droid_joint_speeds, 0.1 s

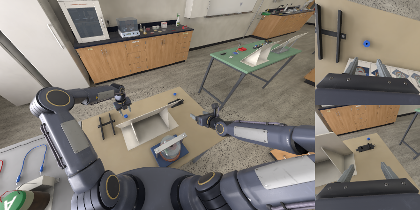R joints 56 13 40 134 -29 -16 166, 465 -255 198, 79 22 -58, 26 -97 0, 80. L joints 19 45 24 84 137 -60 58, 545 252 109, 2 -1 -100, 59 -81 2, 55. Torso joints 592. Base. Head 1 48. Camera 52 1 744, 67 1 -74, 2 -100 0

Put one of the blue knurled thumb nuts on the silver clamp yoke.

[0.00, -0.01, 0.00, 0.01, 0.00, 0.00, 0.00, 0.27, 0.11, 0.34, -0.10, -0.26, -0.05, 0.15, 0.00, 0.50, 0.000, 0.000, 0.000, 0.00, 0.00, 0.00]
